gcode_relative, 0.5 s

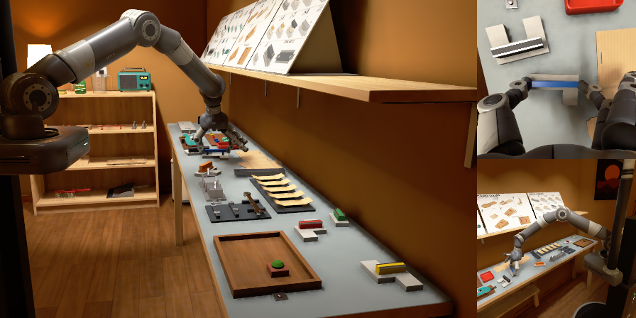R 540 593 39, 5 34 -94, 100 0 5, 86, tips 0 -58 176, 30 122 160, 0 51 178, -30 122 160. Base. Camera 552 -1150 419, 5 97 -24, 100 -5 1

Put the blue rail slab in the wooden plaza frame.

G91 G1 X0.2 Y1.2 Z-1.0 A0.0 B0.0 C0.0 S67.0
M100 (thumb) 0.0 20.0 -1.9
M100 (index) 0.0 -12.3 9.3
M100 (middle) 0.0 -38.4 -8.8
M100 (ring) 0.0 -11.4 9.4
